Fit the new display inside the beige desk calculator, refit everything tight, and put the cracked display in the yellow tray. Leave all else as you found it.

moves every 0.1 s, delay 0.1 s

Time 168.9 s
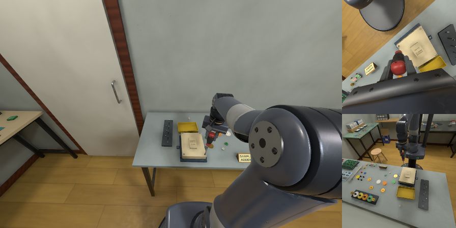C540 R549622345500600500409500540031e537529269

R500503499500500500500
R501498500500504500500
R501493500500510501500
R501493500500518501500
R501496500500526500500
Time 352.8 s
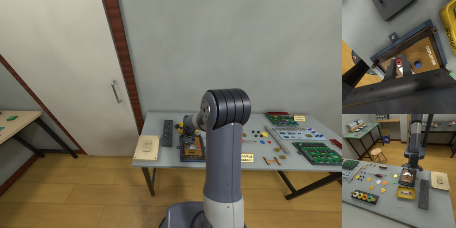C540 R524665362500600500540500592018e530544307

R501499499500555500500
R500499499500554501500
R500499499501555501500
R500499499500555500500
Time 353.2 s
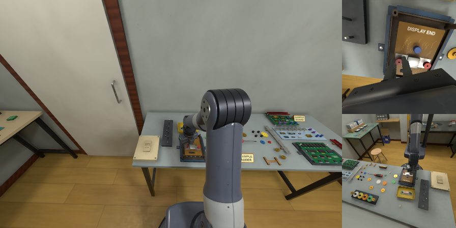C540 R524665362500600500595500532018e530543307

R500499499500555500500
R500499500501555501500
R501499500501555501500
R501499499500555501500
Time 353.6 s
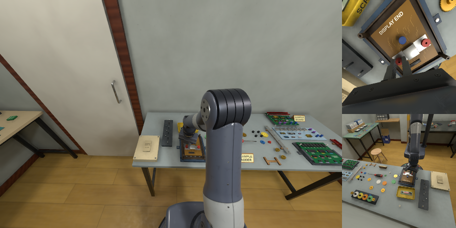C540 R524665362500600500587500451018e530543307

R500499499500556501500
R500499499501555500500
R500499500501555500500
R500499500501555501500
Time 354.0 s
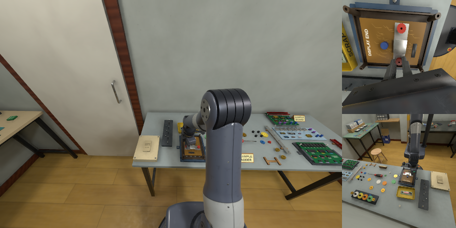C540 R524665362501600500521500402018e530543307

R500499500501555501500
R500499500501555501500
R500499500501555500500
R500499500500555500500
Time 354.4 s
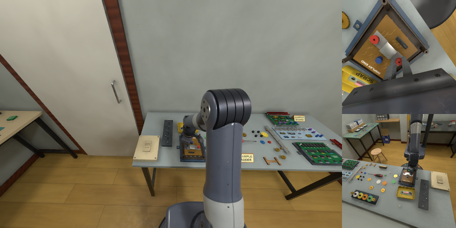C540 R524666362500600500441500419018e530543307

R500499500501551500500
R501499499501532500500
R501499499500511500500
hold
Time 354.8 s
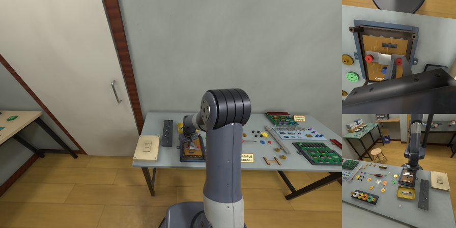C540 R524666362500600500406500466018e530543307

hold
R500499500500500500510
R500499500500500500509
hold
hold
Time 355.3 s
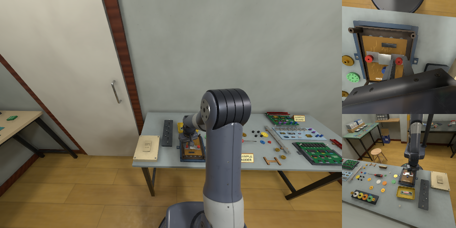C540 R524665362501600500406500467027e530544307

R501500499500496500500
R501500499500476500500
R501499499500456500500
R500499499500447500500
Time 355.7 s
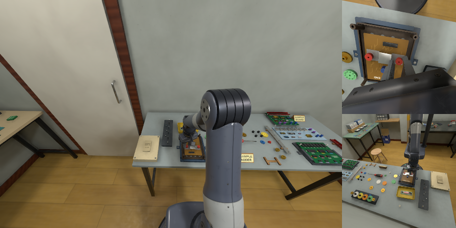C540 R524666362501600500412500452027e530544307

R500499499500445500500
R501500499500445500500
R501500500500445500500
R500499500499445500500
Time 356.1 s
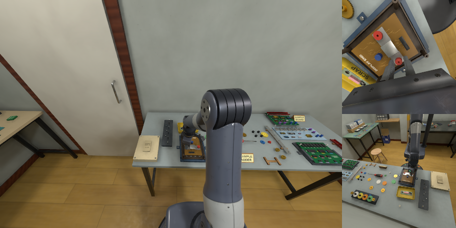C540 R524665362500600500475500403027e530543306

R500499499499445500500
R500500499500445500500
R501500499500444500500
R501499499500444500500
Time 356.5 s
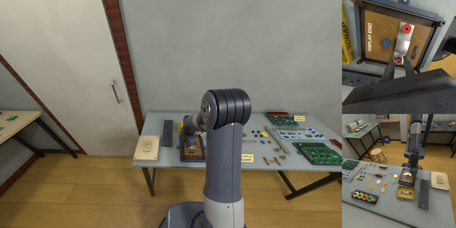C540 R524665362500600500555500416027e530544307

R501499500500445500500
R500499500500445499500
R500500499500445499500
R500500499500445500500
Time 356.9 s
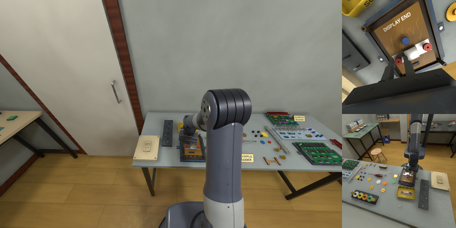C540 R524665362500600500599500486027e530543307

R501499499500445500500
R501499500500445500500
R501499500500445500500
R500500499500445499500
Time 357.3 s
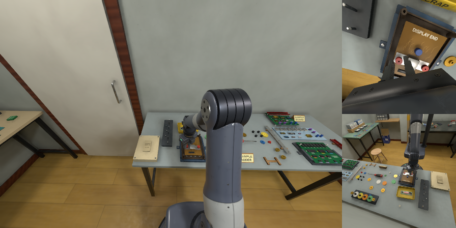C540 R524665362500600500577500564027e530543307

R500500499500445499500
R500499499500444500500
R501499500500445500500
R501499500500445500500
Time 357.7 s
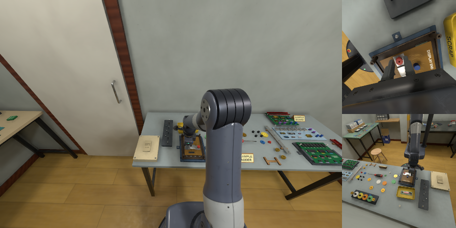C540 R524665362500600500503500600027e530543307

R500500499500445499500
R500500499500445499500
R500499499500448500487
R501499500500468500500
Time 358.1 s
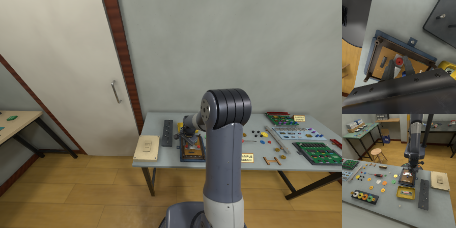C540 R524665362500600500428500569027e530543307

hold
hold
R501500499500504500500
R501500499500523500494
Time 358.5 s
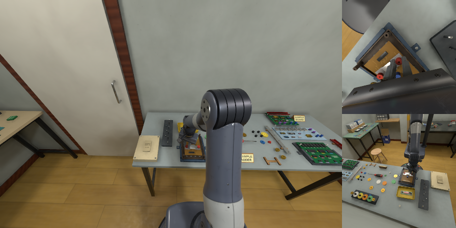C540 R524665362500600500411500546018e530543307

R501500499500544500500
R501500499500553501500
R501500499500555501500
R501500499500556500500
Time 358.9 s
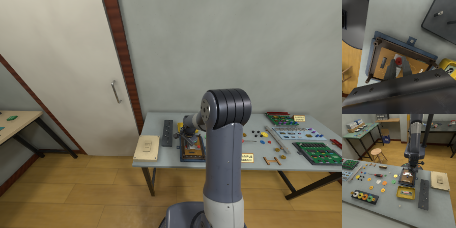C540 R524665362500600500448500586018e530543307

R500500499500555500500
R500500499500555500500
R500500499500555500500
R500500499501555500500
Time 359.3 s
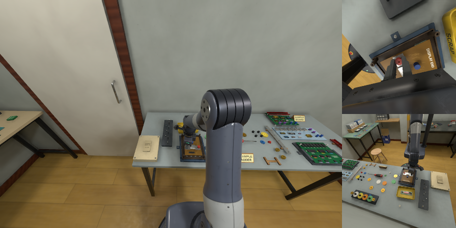C540 R524665362500600500530500595018e530543307

R500500499501555500500
R500499499500555501500
R501499499500555501500
R501499500501555500500
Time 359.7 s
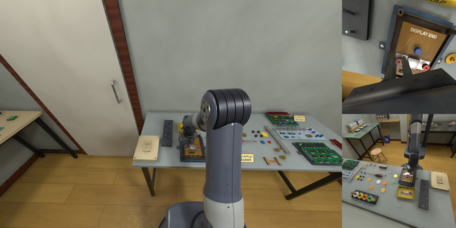C540 R524665362500600500591500542018e530543307

R500499500501555500500
R500499500501555501500
R500499499500555501500
R501499499500555501500
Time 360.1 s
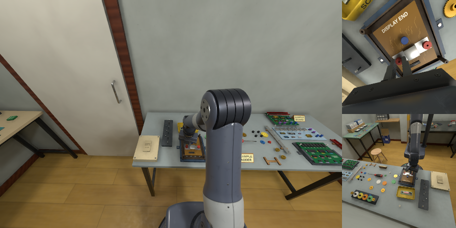C540 R524665362501600500592500460018e530543307

R501499499501556500500
R500499500501555500500
R500499500501555501500
R500499500501556501500
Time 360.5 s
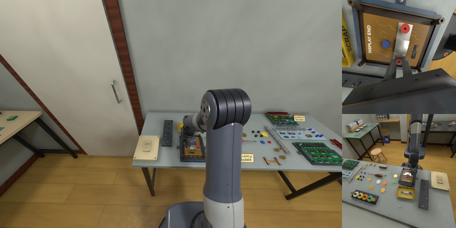C540 R524665362501600500532500405018e530543307

R501499499500555500500
R501499499500555500500
R500499499501555500500
R500499500501555500500
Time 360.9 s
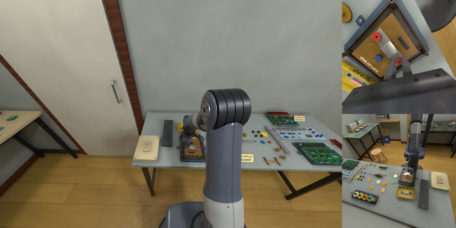C540 R524665362500600499450500413018e530544307

R500499500501551501500
R501499500501532500500
R501499499500512500500
hold
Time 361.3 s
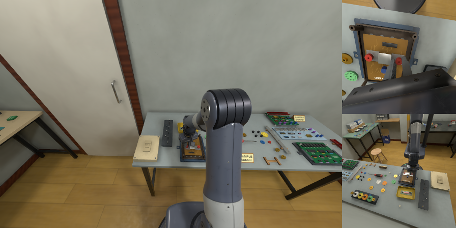C540 R524665362500600500406500465018e530543307

hold
R500499499500499500510
R500499499500499500509
R501499500500500500500
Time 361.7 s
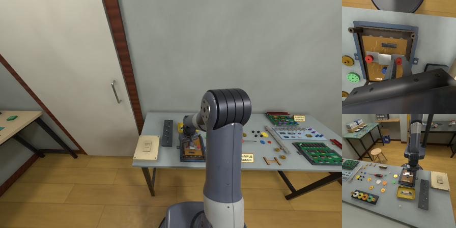C540 R524665362500600500406500466019e530543307

R501500500
R500500499500488500500
R500499499500465500500
R501499499500450500500
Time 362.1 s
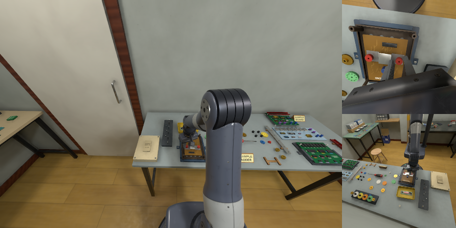C540 R524665362500600500409500460028e530543307

R501500499500446500500
R500500499500445500500
R500499500500445500500
R500499500500445500500
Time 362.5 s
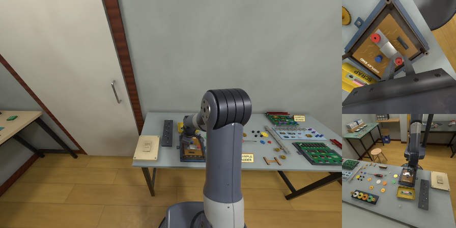C540 R524665362500600500465500406027e530543307

R501499500500445499500
R501500499500445499500
R500500499499445500500
R500499499499444500500
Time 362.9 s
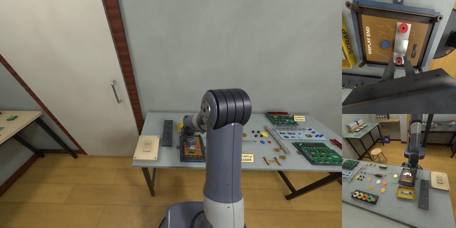C540 R524665362500600500546500411027e530543306

R501499500500445500500
R501500499500445500500
R501500499500444500500
R500499499500445500500
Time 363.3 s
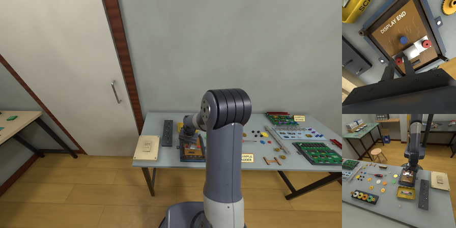C540 R524665362500600500597500475027e530543307

R500499499500445499500
R500499500500445499500
R501500500500445500500
R501500499500445500500
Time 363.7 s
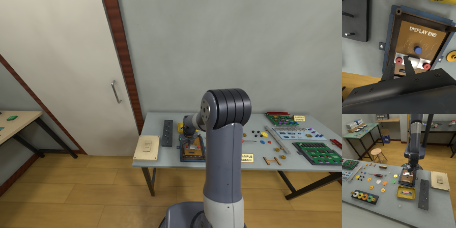C540 R524665362500600500583500555027e530543307

R501499499500445500500
R500499500500444500500
R500500500500445499500
R500500499500445499500
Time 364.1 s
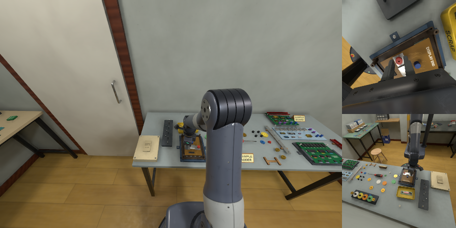C540 R524665362500600500514500599027e530543307

R501499499500445500500
R501499499500445500500
R500499499500445500500
R500499500500457500487
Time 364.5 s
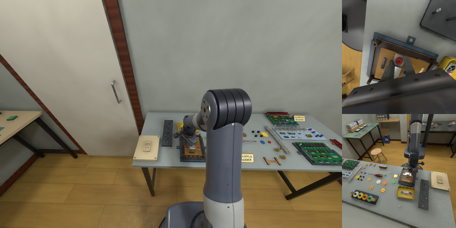C540 R524665362500600500436500577027e530543307

R501500500500480500500
R501500499500495500500
hold
R501500499500513500500
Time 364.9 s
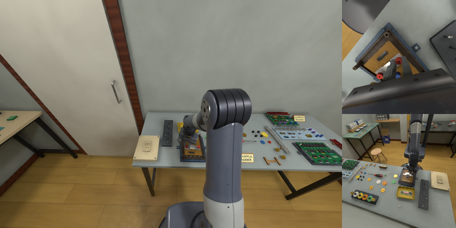C540 R524665362500600500411500546018e530543307

R501500499500535500494
R500500499500550500500
R500500499500555500500
R500500499500555500500
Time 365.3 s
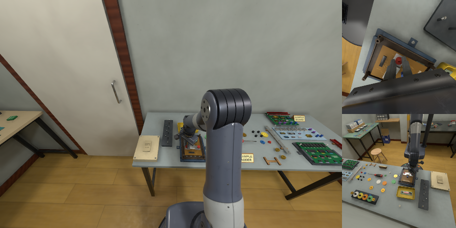C540 R524665362500600500440500580018e530543307

R500500499500556500500
R500500499501555501500
R500500499501555501500
R501500499500555500500
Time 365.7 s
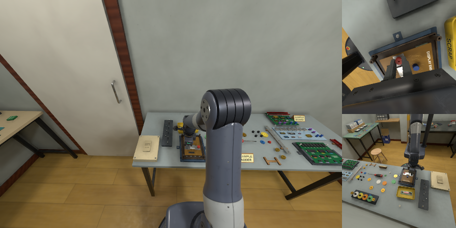C540 R524665362500600500520500598018e530543307

R501500499500555500500
R501500499500555501500
R501500499500555501500
R500500500500555500500
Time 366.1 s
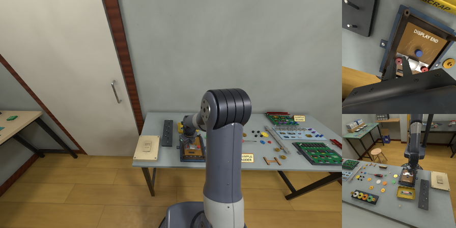C540 R524665362500600500586500551018e530543307

R500500500500555500500
R500500500501555500500
R501500500501555500500
R501500500501556501500
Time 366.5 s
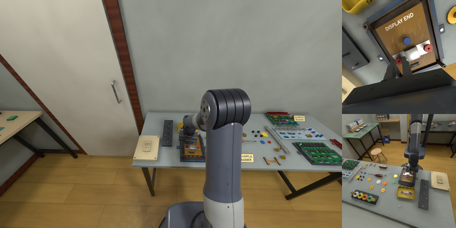C540 R524665362501600500595499470018e530543307

R501499499501555501500
R501499499501555500500
R500499500500556500500
R500499500500555501500
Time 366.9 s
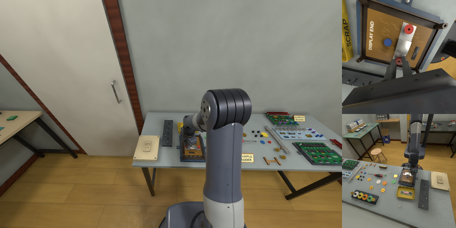C540 R524665362501600500541500409018e530543306

R500499500501555501500
R501499499501555500500
R501499499500555500500
R501499499500555500500
